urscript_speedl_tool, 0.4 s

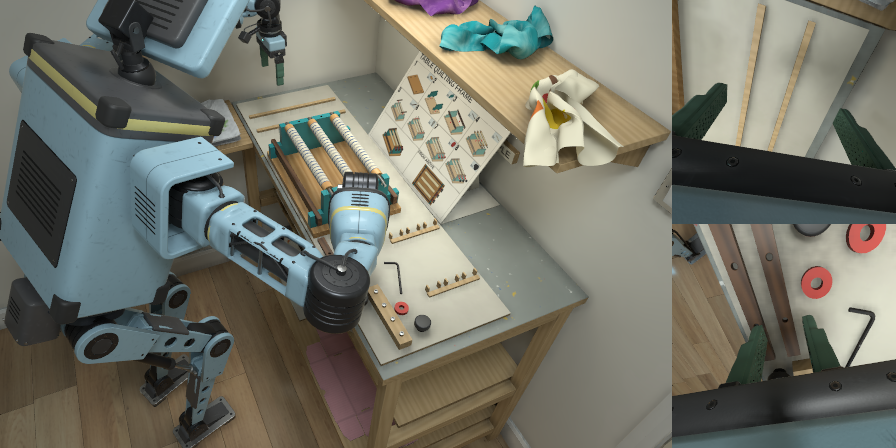R 71 933 815, 0 100 0, 91 0 41, 38. L -166 821 1443, 0 100 0, -45 0 89, 110. Base. Camera 992, 2 71 70, 100 -3 0

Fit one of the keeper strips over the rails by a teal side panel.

speedl(in_tool([0.001, 0.000, 0.012, 0.00, 0.00, 0.00]), a=5) # right
rq_move(195) # right
speedl(in_tool([0.000, 0.000, 0.000, 0.00, 0.00, 0.00]), a=5) # left
rq_move(1) # left
set_base([0.000, 0.000, 0.000])
